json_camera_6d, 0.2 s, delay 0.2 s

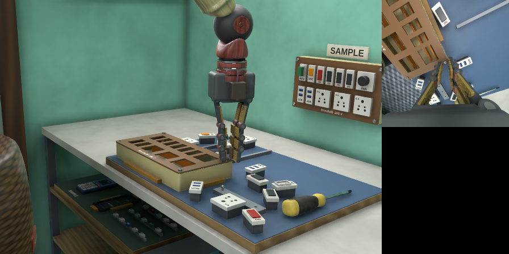R 86 55 982, -1 97 25, 97 -6 25, 15. Camera 380, 2 -97 -25
{"arm": {"position": [0.086, 0.055, 0.982], "rotation": [-0.258, -0.245, 0.935, 0.966, -0.058, 0.251], "gripper": 0.015}}

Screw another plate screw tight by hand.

{"arm": {"position": [0.090, 0.054, 0.986], "rotation": [-0.952, -0.089, 0.294, 0.307, -0.238, 0.921], "gripper": 0.015}}
